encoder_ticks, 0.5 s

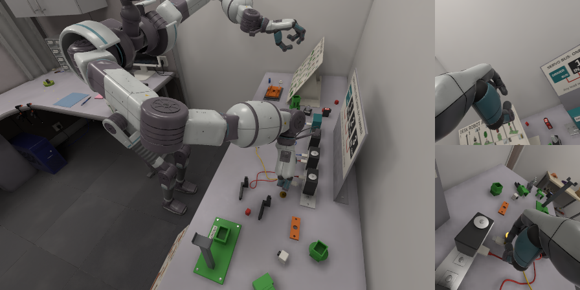R joints 109 29 -105 79 67 -95 147, 812 -212 795, 4 9 -99, -3 -100 -9, 0, tips 24 48 133, 28 66 135, 9 55 82. L joints 161 70 -142 128 16 -55 97, 741 356 1121, 57 8 -82, -81 -10 -58, 8, tips 24 -38 133, 26 -78 135, 8 -54 93. Torso joints 445. Base. Camera 814 -751 1483, -34 66 -67, 92 37 -11
3286,2383,850,2950,2807,968,3717,0,24,48,133,28,66,135,9,55,82,3879,2849,427,3506,2227,1418,3156,8,24,-38,133,26,-78,135,8,-54,93,445,0,0,2048

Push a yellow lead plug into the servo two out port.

3286,2340,828,2917,2762,931,3769,0,25,51,132,29,63,134,9,56,82,3879,2849,427,3506,2226,1419,3156,8,25,-39,133,26,-78,135,8,-55,92,445,0,0,2048
